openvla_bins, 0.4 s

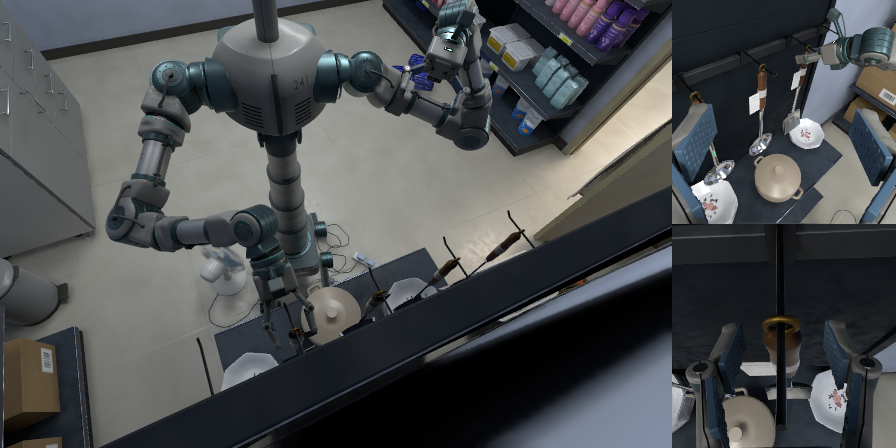R -79 207 638, 31 94 15, -91 34 -25, 60. L 178 -235 650, -36 90 -25, -93 -36 4, 96. Camera 1944, 6 -49 -87

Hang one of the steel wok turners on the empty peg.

128 129 128 128 128 128 159 128 128 128 128 128 128 255
